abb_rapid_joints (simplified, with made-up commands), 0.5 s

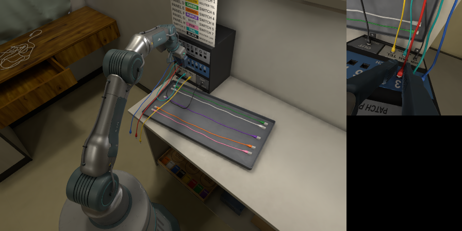R joints -25 50 60 -9 50 26, 764 303 909, 37 4 -93, -6 100 2, 16. Torso joints 73. Base. Camera 61 -424 1681, 40 50 -77, 70 -71 -9
MoveAbsJ [-24.6,49.9,59.5,-8.9,50.1,25.7], v10, fine, tool0;
g_MoveTo 15.8;
Set_torso [73.0];
Set_base [0.0,0.0,0.0];

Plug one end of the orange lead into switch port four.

MoveAbsJ [-22.7,37.7,73.1,-9.9,52.1,28.1], v200, fine, tool0;
